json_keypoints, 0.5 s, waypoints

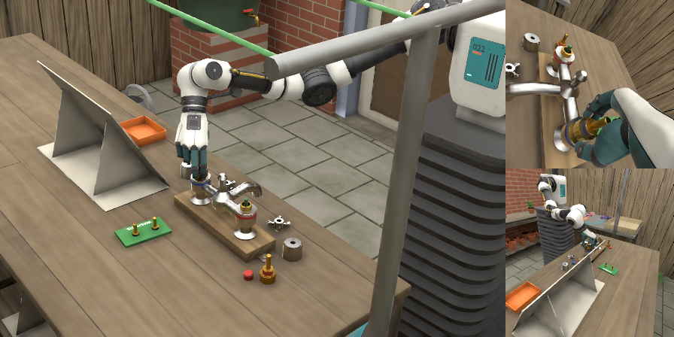R 568 -442 122, 0 -1 -100, 70 71 -1, 37, tips 16 21 124, 25 74 125, 6 73 125, -10 43 56, -22 42 51. Base. Camera 1471 618 949, -62 -60 -51, -71 71 2
{"arm": {"points": [568.7, -441.5, 242.1, 548.4, -462.9, 122.3, 588.4, -422.1, 121.9], "thumb": [16.2, 21.3, 124.2], "index": [24.6, 73.6, 125.3], "middle": [6.4, 73.3, 125.4], "ring": [-9.8, 42.9, 55.8], "little": [-21.8, 42.1, 50.7]}, "base": [0.0, 0.0, 0.000]}

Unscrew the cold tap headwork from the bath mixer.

{"arm": {"points": [567.5, -440.1, 241.4, 537.5, -437.5, 121.5, 596.4, -442.9, 121.2], "thumb": [15.2, 19.8, 124.2], "index": [23.5, 74.1, 125.3], "middle": [6.4, 74.1, 125.3], "ring": [-9.8, 40.9, 61.8], "little": [-21.9, 39.9, 54.9]}, "base": [0.1, 0.0, 0.001]}
